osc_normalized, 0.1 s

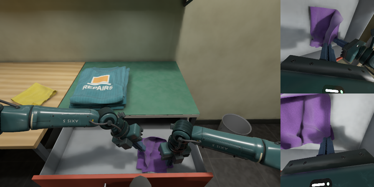R 374 -121 698, -6 10 -99, 18 -98 -11, 2. L 402 -7 766, -8 -57 -82, -7 -81 58, 2. Base. Head 0 40. Camera 114 0 1298, 77 0 -64, 0 -100 0

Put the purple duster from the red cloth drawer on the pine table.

[0.002, -0.004, 0.029, 0.019, -0.007, 0.019, 0.98, 0.000, 0.000, 0.000, 0.000, 0.000, 0.000, 1.00, 0.000, 0.000, 0.000, 0.000, 0.000]
